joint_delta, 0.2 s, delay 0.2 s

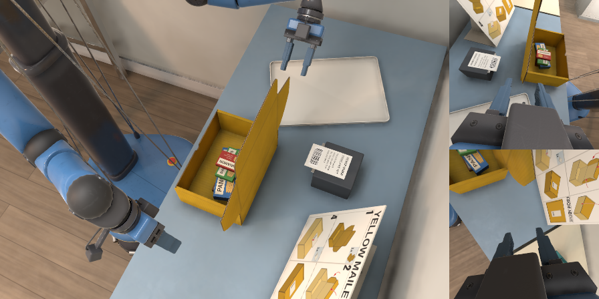R joints 9 25 102 12 -106 -93, 617 -257 291, 37 15 -92, 93 -4 37, 45. L joints 28 35 65 51 -110 -94, 603 305 245, 13 -75 -65, -98 -18 0, 46. Torso joints 845. Base. Camera 922 -339 1123, -34 34 -88, 82 56 -10

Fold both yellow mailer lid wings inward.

R457659210611473500500 L501499501501499500500 B500500500
